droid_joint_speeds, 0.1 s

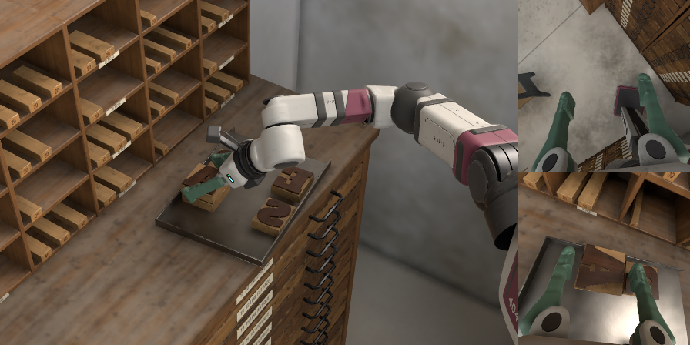R joints 2 73 90 -142 56 50, 463 -565 50, 59 -48 -65, -63 -78 0, 88. L joints 44 128 133 -56 87 66, 253 280 320, 41 16 -90, 37 -93 1, 100. Torso joints 825. Camera 593 561 1107, -15 -72 -68, -98 20 1

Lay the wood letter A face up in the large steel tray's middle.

[0.00, -0.01, -0.01, -0.01, 0.00, -0.01, 0.12, 0.00, 0.01, 0.00, 0.00, 0.00, 0.00, 0.00, 0.000]
